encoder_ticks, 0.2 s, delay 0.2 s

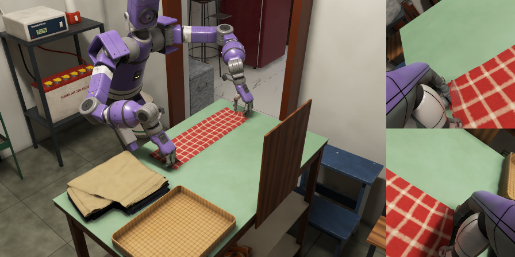R joints 76 51 -32 87 58 -83 18, 568 -333 826, -26 7 -96, 97 2 -26, 26, tips 15 26 124, 21 67 125, 4 67 125, -13 68 121. L joints 122 46 -102 94 73 -60 54, 580 182 829, -25 -7 -96, -97 2 25, 27, tips 15 -25 124, 21 -68 125, 4 -68 125, -12 -68 121. Torso joints 348. Base. Camera 1478 -1181 1766, -56 63 -54, 76 65 -2
2909,2629,1683,3039,2709,1104,2256,26,15,26,124,21,67,125,4,67,125,-13,68,121,3435,2576,882,3112,2884,1364,2662,27,15,-25,124,21,-68,125,4,-68,125,-12,-68,121,348,0,0,2048

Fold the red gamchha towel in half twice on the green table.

2905,2634,1684,3044,2706,1109,2256,26,15,26,124,21,67,125,4,67,125,-13,68,122,3439,2580,877,3112,2884,1367,2658,27,15,-26,124,21,-67,125,4,-68,125,-12,-68,122,348,0,0,2048
